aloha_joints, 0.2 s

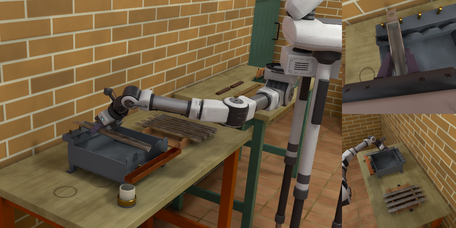R joints -64 89 83 63 72 57 33, 925 289 176, 63 -31 -71, -43 -90 1, 28. Torso joints 624. Base. Camera 492 1777 792, 10 -94 -33, -99 -13 6
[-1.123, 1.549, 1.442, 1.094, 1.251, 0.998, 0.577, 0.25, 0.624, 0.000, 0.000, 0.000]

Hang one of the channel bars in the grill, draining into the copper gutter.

[-1.124, 1.553, 1.444, 1.097, 1.253, 0.999, 0.571, 0.17, 0.624, 0.000, 0.000, 0.000]
